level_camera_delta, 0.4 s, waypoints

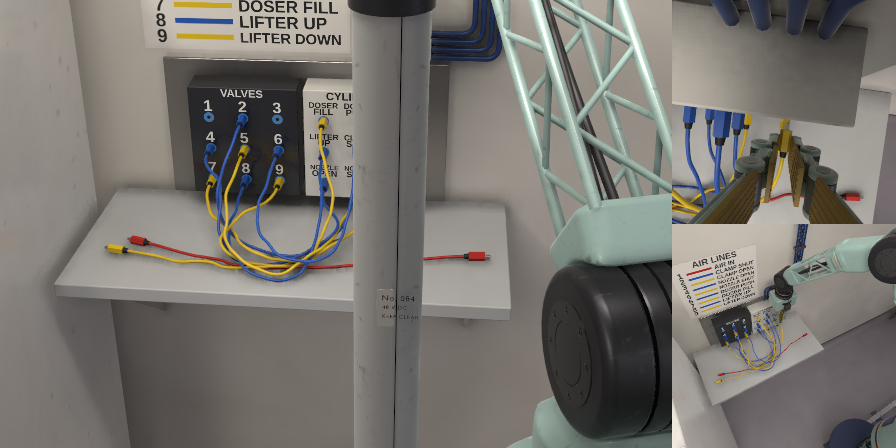R 85 721 1574, 1 100 8, 99 0 -12, 13. Camera 856, -1 48 88, 100 1 0

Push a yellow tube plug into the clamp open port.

R501500513500500500487
